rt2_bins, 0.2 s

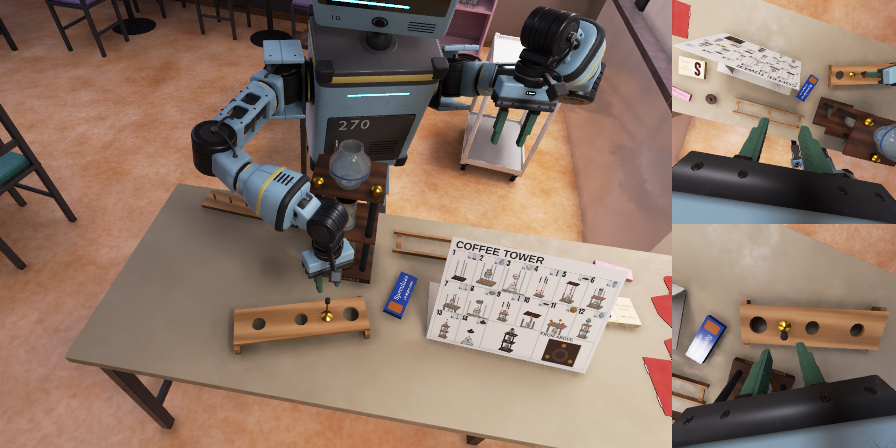R 544 -187 193, 7 2 -100, 27 -96 0, 34. L 449 199 529, 14 -4 -99, -26 -96 0, 42. Base. Camera 1057 -285 993, -66 14 -74, 15 99 5

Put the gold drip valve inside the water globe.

0 129 128 120 128 128 128 175 128 128 128 128 128 128 157 128 128 128
